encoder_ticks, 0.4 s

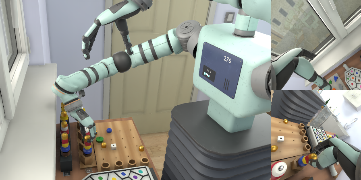R joints 55 36 -48 65 131 -105 -57, 486 -147 124, 0 -1 -100, -50 86 0, 15, tips 13 26 104, 21 53 105, 6 54 105. L joints 125 57 -83 100 122 -98 101, 482 84 530, 0 0 -100, -100 0 0, 81, tips 13 10 103, 18 -89 104, 3 -90 105. Torso joints 312. Base. Camera 637 590 705, -36 -82 -45, -93 37 8
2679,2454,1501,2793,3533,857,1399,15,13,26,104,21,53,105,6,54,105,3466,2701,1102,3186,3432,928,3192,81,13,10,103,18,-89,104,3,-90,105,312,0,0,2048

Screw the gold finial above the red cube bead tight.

2568,2545,1543,3009,3302,1165,1698,0,14,43,98,18,43,102,5,47,102,3465,2701,1102,3187,3431,929,3193,81,13,10,103,18,-89,104,3,-90,105,312,0,0,2048
